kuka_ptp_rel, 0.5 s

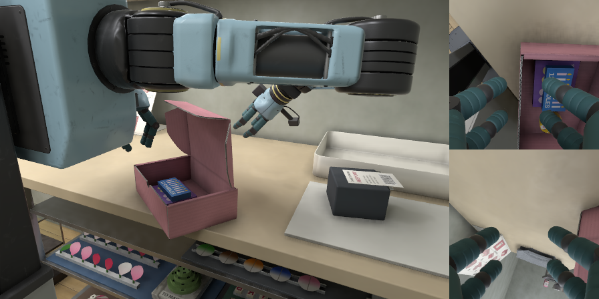R joints 88 74 -96 107 -56 47 9, 496 -193 1014, 24 70 -67, -94 1 -33, 45, tips 18 -31 131, 19 30 131, -19 31 131, -19 -31 131. L joints 93 25 -92 132 -89 82 75, 266 6 994, -2 -9 -100, 85 -53 3, 32, tips 19 24 131, 19 -24 131, -19 -24 131, -19 24 131. Torso joints 725. Base. Camera -280 -493 1223, 85 40 -33, 43 -90 1

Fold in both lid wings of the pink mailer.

R: PTP_REL {A1 1.11, A2 -2.12, A3 0.93, A4 -5.51, A5 3.26, A6 7.53, A7 1.21}
R: GRIP(45.1)
L: PTP_REL {A1 -1.44, A2 -3.12, A3 -4.21, A4 -1.02, A5 -4.25, A6 -3.01, A7 1.40}
L: GRIP(32.6)
SET_torso({t1 -1.0})
